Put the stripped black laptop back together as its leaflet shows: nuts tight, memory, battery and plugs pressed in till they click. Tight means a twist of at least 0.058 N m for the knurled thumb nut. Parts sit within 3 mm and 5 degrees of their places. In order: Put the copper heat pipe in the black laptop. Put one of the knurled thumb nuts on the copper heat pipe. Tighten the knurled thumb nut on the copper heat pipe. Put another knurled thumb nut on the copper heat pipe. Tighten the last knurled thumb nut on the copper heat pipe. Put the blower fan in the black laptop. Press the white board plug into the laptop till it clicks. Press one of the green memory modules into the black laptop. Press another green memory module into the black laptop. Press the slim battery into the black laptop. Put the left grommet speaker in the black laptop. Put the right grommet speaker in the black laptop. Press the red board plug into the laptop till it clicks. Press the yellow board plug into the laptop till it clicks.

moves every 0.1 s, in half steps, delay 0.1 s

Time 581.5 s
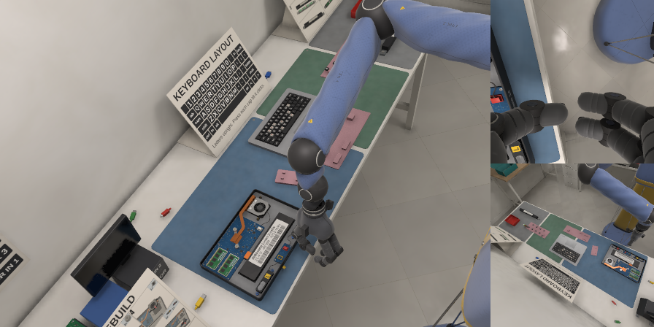C550 R511795398495597476564485425009t500484658i515515660m485515660e573678505

R483498493485568519500e573554535
R484500495487568522500
R483502493487568524500
R484504490490568525500
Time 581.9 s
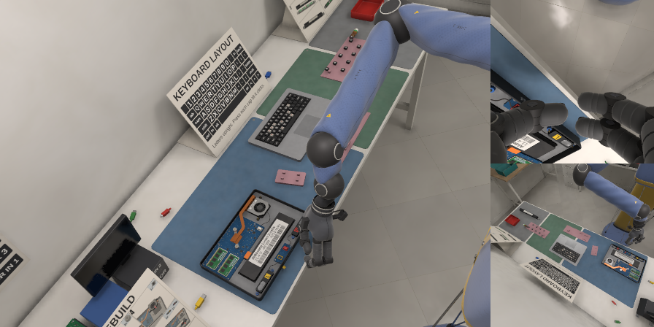C550 R507795397473593475527482405009t500484658i515515660m485515660e583687510

R485504487496568527500e523570488
R483504488500568527500e496566473
R483504488502564526500e476570456
R489502487504544521500e475556459
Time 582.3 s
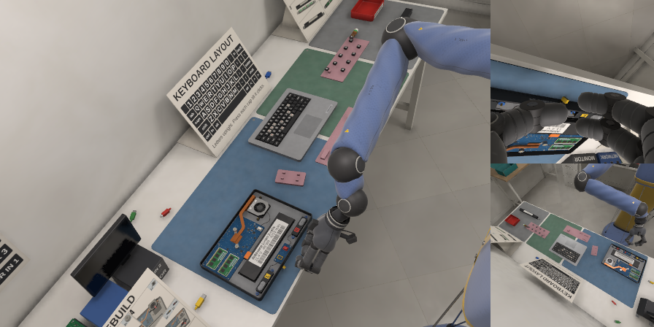C550 R502796396445584495474477406009t500484658i515515660m485515660e585705504

R495500489504524513500e479534468
R496498493504516507500
R497500495504516504500
R497498495504516504500
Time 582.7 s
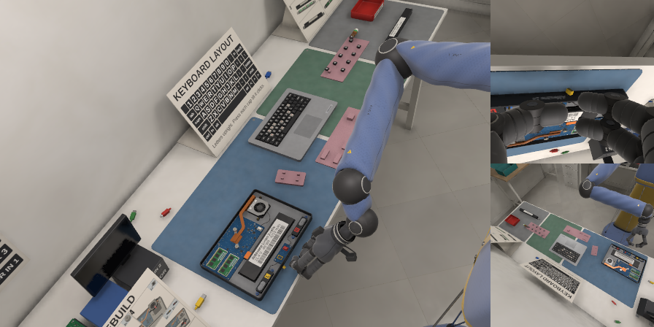C550 R500796395439579507458475413009t500484658i515515660m485515660e580713498

R496500493504514504500
R496500491504514507500e475528459
R496502487503514505500e429480453
R495500489503514505500e382424443
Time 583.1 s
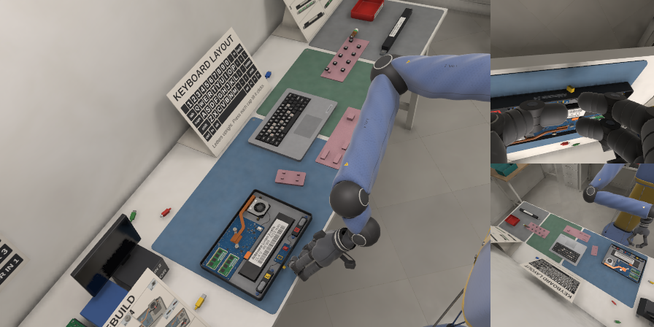C550 R500796394437576515450474418009t500484658i515515660m485515660e572716489

R493498481502512504500e362388430
R494500474501508502500e363368419
R497500486504508498500e369358409
R501498511506510499500e385354403
